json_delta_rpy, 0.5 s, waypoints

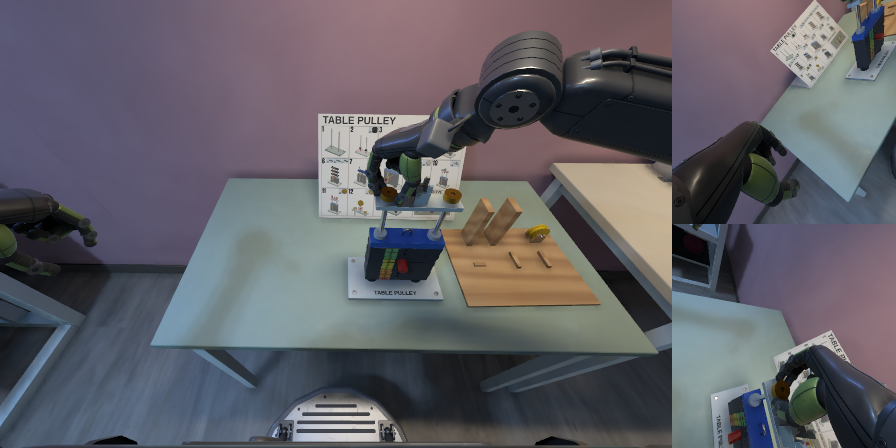R 424 -90 297, -1 0 -100, 72 70 -1, 22, tips 14 27 124, 24 65 125, 6 64 125, -10 40 66, -21 39 59. L 311 397 276, 0 -1 -100, -90 43 -1, 23, tips 15 -20 125, 15 -74 125, 6 -43 74, -10 -40 66, -21 -39 60. Base. Head 0 49. Camera 98 1 584, 66 0 -75, 0 -100 0

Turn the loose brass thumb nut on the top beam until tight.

{"right": {"position": {"x": 0.2, "y": 1.6, "z": 0.0}, "rotation": {"roll": 0.1, "pitch": -0.2, "yaw": -58.2}, "grip": 0.04, "thumb": {"thumb_x": 3.6, "thumb_y": 26.9, "thumb_z": -9.4}, "index": {"index_x": -1.4, "index_y": -13.7, "index_z": -4.3}, "middle": {"middle_x": -0.8, "middle_y": -13.0, "middle_z": -5.6}, "ring": {"ring_x": 0.0, "ring_y": -0.1, "ring_z": -5.3}, "little": {"little_x": 1.1, "little_y": 1.0, "little_z": -5.0}}, "left": {"position": {"x": -0.1, "y": -0.3, "z": 0.1}, "thumb": {"thumb_x": 0.0, "thumb_y": -0.1, "thumb_z": 0.0}, "index": {"index_x": -0.2, "index_y": -0.5, "index_z": -0.1}, "middle": {"middle_x": 0.0, "middle_y": -0.1, "middle_z": 0.2}, "ring": {"ring_x": -0.1, "ring_y": 0.0, "ring_z": -0.6}, "little": {"little_x": 0.2, "little_y": 0.1, "little_z": 0.0}}, "base": {"forward": 0.1, "left": 0.0, "turn_left": 0.0}}
